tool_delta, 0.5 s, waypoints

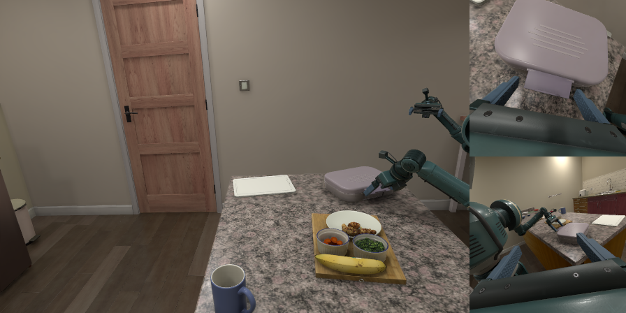R 900 342 1475, -59 7 -81, -81 -1 59, 110. L 525 536 1077, -18 77 62, 95 -2 30, 109. Base. Camera 597, -2 32 95, 100 7 0

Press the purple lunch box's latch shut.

R500500500 L524501476502498464460
